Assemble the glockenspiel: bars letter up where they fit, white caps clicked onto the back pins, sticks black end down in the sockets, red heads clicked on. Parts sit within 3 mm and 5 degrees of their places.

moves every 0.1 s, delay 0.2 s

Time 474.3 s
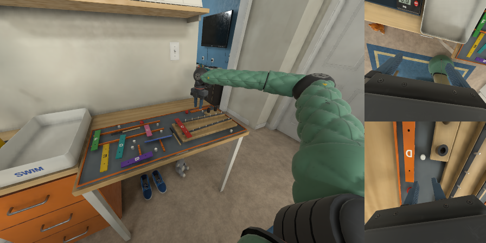C534 R526602445500600499567499426033e627541369 L334543302500600500591500541110e315518180 E476534

R510509520501510499500
R505505509501504499500
R501500501501501500500
hold
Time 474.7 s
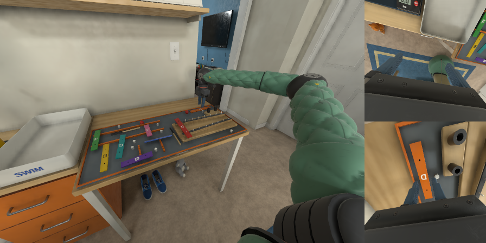C534 R533606460500600499544499410033e623542371 L334543301500600500591500541110e315518180 E476534

hold
hold
hold
R499498500
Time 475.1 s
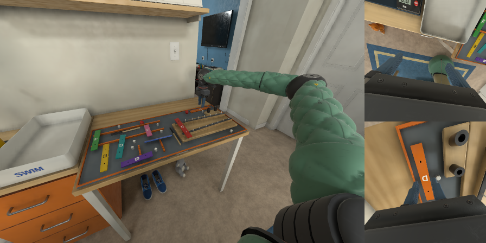C534 R533606461500600500544500410033e623542371 L334543301500600500591500541110e315518180 E476534

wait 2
R501499499
hold
R501500499
R500508499
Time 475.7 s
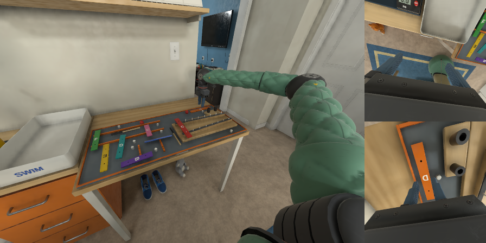C534 R533606461500600500544500410033e623542371 L334543301500600500591500541110e315518180 E476534

R500516499
R500517499
R501514499
R501510499
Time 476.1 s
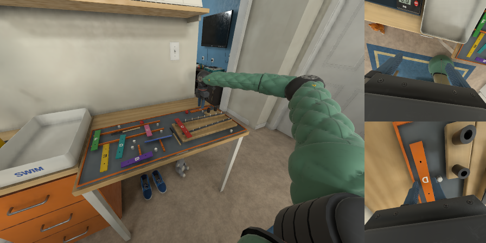C534 R533611461500600500544500410033e623544372 L334543301500600500591500541110e315518180 E476534

R501507499
hold
hold
R500499499500500500467
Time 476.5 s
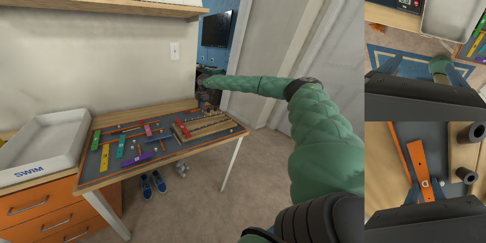C534 R533615461500600500544500410033e623546372 L334543301500600500591500541110e315518180 E476534

hold
hold
hold
hold
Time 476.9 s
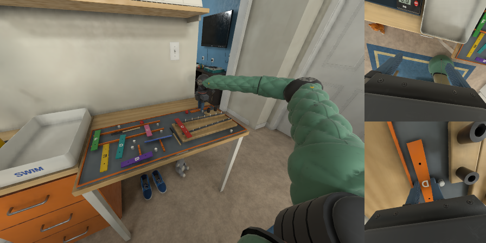C534 R533615460500600500544500410027e623546372 L334543301500600500591500541110e315518180 E476534

hold
R501494499
R501487499
R501480500
R500474498500501500500e495491502
R496468490500508500500e497486500
R492465480500517500500
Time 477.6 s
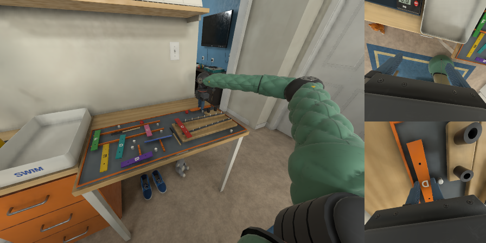C534 R533611460500600500544500410027e623544371 L334543301500600500591500541110e315518180 E476534

R488471467500525500500
R485482459500529500500
R483490456500531500500
R484495457499531500500
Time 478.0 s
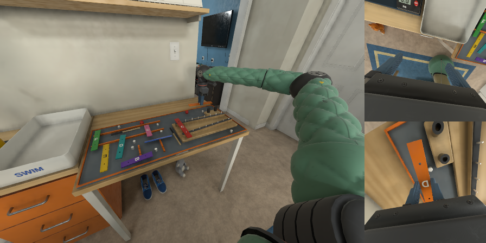C534 R530599453500600500523500403027e626539369 L334543301500600500591500541110e315518180 E476534

R484499458499530500500e502497498
R484500459500530500500e502496498
R484500459500532500500e501497499
R485499458500532501500e499498500
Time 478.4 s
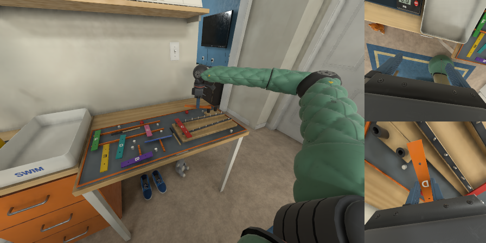C534 R523597435500600500479500402027e629538366 L334543302500600500591500541110e315518180 E476534

R485500459499531501500
R484500457499531500500
R482501454499530500500
R482502454500528500500
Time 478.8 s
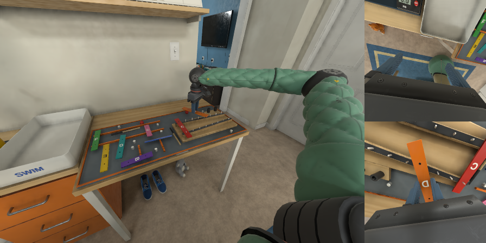C534 R517597418500600500438500422027e631537365 L334543302500600500591500541110e315518180 E476534

R486506461500523500500e494497504
R490509471500517500500e492498505
R495507484499509500500e495500504
R499502495
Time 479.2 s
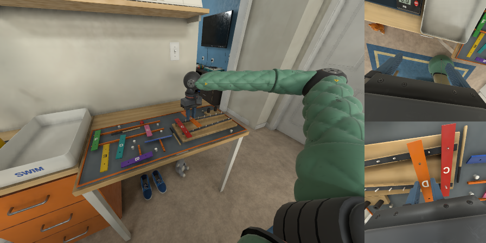C534 R509599400500600500412501452027e631536365 L334543302500600500591500541110e315518180 E476534

hold
hold
hold
hold
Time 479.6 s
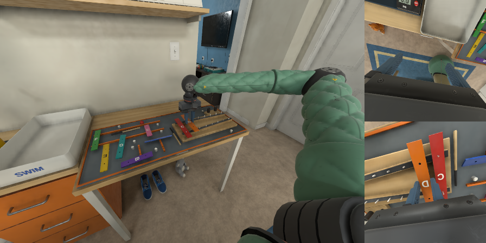C534 R508601396501600499409500459027e630536366 L334543302500600500591500541110e315518180 E476534

hold
R502499500
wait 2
R501498499
hold
R501499499
R501501499500501500500
R502502499
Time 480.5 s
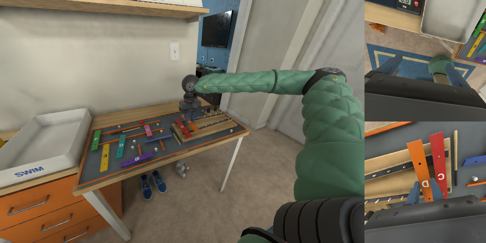C534 R508601396501600499409500459027e630536366 L334543302500600500591500541110e315518180 E476534

R501503499
R501504499
R501505500
R501505500
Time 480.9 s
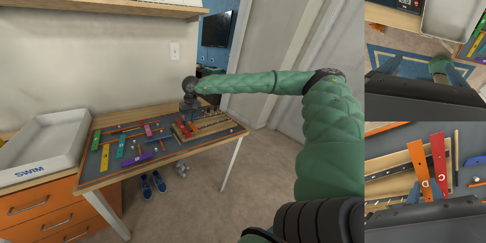C534 R508602396501600499409500459027e630536366 L334543302500600500591500541110e315518180 E476534

R501505499
R501505499
R501505499
R501503499
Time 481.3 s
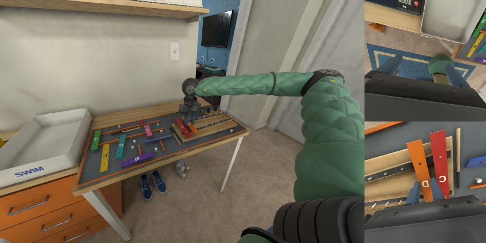C534 R508605396501600499409500459027e630537366 L334543302500600500591500541110e315518180 E476534

hold
hold
R502499499500500500510
R502499499500500500506
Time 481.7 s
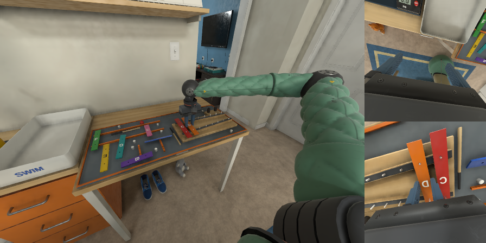C534 R508607396501600500409500460027e630538366 L334543302500600500591500541110e315518180 E476534

hold
hold
R500498500
R500492500
R499485499
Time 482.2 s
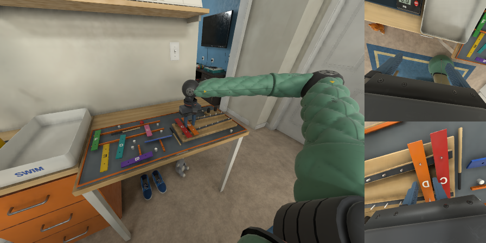C534 R508607396501600500409500460037e630538366 L334543302500600500591500541110e315518180 E476534

R488482492
R473484485e473486515
R456490478e459484523
R445496473500500500505e450485527
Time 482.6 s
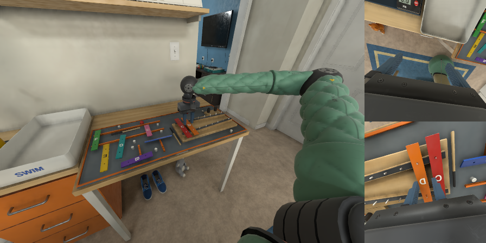C534 R505601394501600500408500460033e629536367 L334543302500600500591500541110e315518180 E476534

R441501469e442488528
R441501469
R440501469
R442501470e436494521
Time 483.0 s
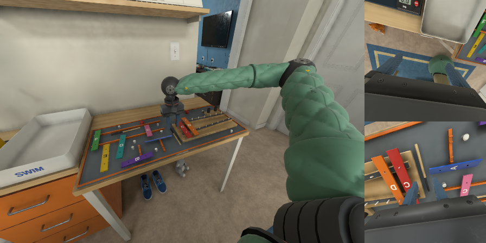C534 R482600383501600500409501460038e610530376 L334543302500600500591500541110e316518180 E476534

R442502469e434493518
R442501470e432494514
R442501470e432496511
R442501470500499501500
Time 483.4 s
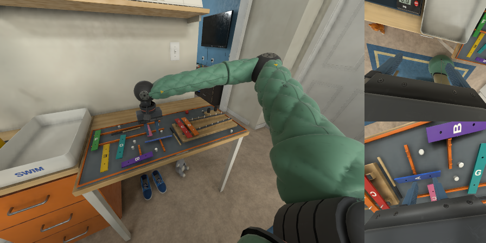C534 R457602370501600500409501460038e584526385 L334543302500600500591500541110e316518180 E476534

R441501470
R442502470
R443502470e433501498
R445503471
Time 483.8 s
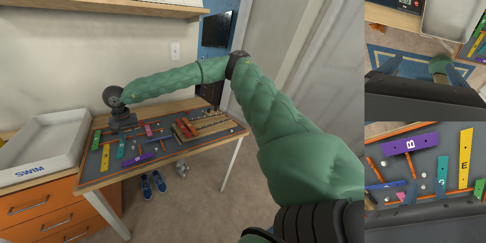C534 R433603358501600500409501459038e556524388 L334543302500600500591500541110e316518180 E476534

R456506477
R470509484
R486506492
hold
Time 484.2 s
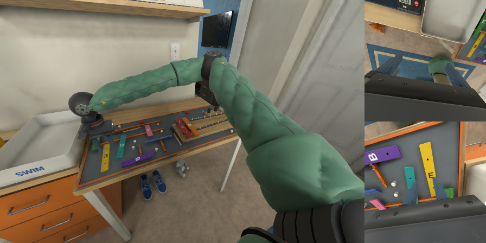C534 R412605347501600500409501459038e531524386 L335544302500600500591500541110e317518180 E476534

R501499500
hold
R501500499
R501507499
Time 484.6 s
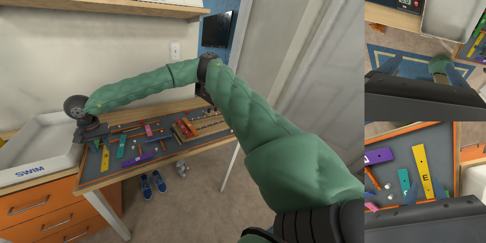C534 R409607346500600500409500459038e526525386 L335543302500600500591500541110e316518180 E476534

R501515499
R502518500
R502514500
R501509500501500501500
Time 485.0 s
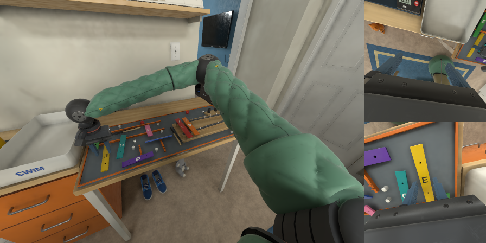C534 R409611346501600500409500459038e526527386 L335543302500600500591500541110e317518180 E476534

R501506499
R501503499
hold
R501499500
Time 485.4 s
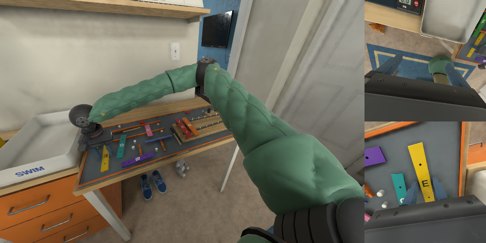C534 R409615346500600500409500459038e525530386 L335543302500600500591500541110e317518180 E476534

R501499500500500500462
hold
hold
hold
hold
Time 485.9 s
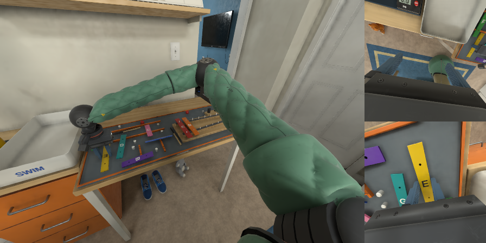C534 R409616346500600500409500459027e525530386 L335543302500600500591500541110e317518180 E476534

hold
R502494499
R502488499
R501481499
R502477500500499500500
R512473505500491500500
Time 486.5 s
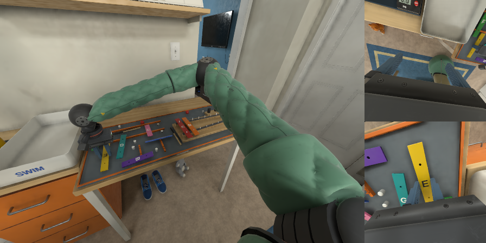C534 R410614346500600500409500459027e526529386 L335543302500600500591500541110e317518180 E476534

R525472511500482500500e526493503
R537477518500474500500e538497505
R544486521500470500500e545504506
R545494522500468500500e546510506
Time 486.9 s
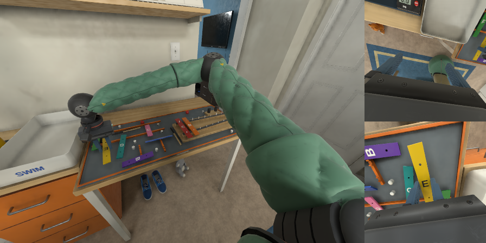C534 R414604348500600501415500447027e533525387 L335543302500600500591500541110e317518180 E476534

R543497520500468499500e542510504
R542498519500467499500e542512503
R540498518500467500500e540512501
R538498518500468500500
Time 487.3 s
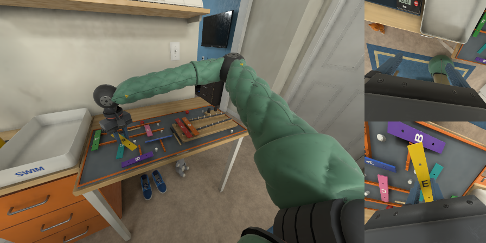C534 R432600357499600500447500415027e553526388 L335543302500600500591500541110e316518180 E476534

R537497518500468500500
R537498517500467499500
R536498517500467499500
R535498516500467500500e535510495
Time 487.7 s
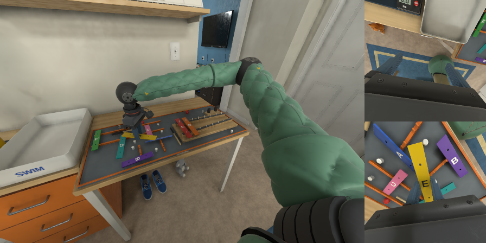C534 R448600365499600500492500400027e571530388 L334543302500600500591500541110e316518180 E476534

R536498517500467500500e535508493
R536498517500467500500e534508492
R536498517500467500500e533509491
R535498516500467500500
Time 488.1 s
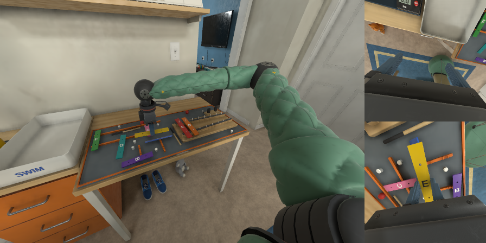C534 R462600372500600500538500408027e587534386 L334543302500600500591500541110e316518180 E476534

R536498516500467500500
R537498518500467500500
R538497518501468500500e532508487
R538498518501468499500e529506487
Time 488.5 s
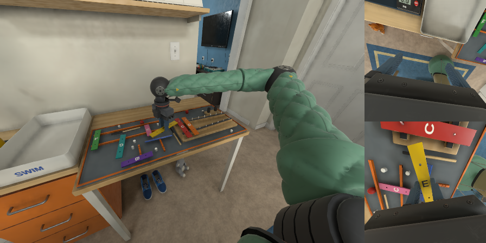C534 R476599380499600500577500436027e603537381 L334543302500600500591500541110e316518180 E476534

R539498518500467499500e529507486
R541498519500467500500e532509483
R543498521500468500500e534508481
R547498522500468500500
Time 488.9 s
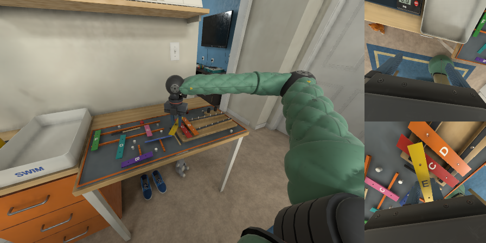C534 R492599388500600500598500479027e618541375 L334543302500600500591500541110e316518180 E476534

R546499522500470500500
R539504518500475500500
R530508514501481499500
R516506508501490499500
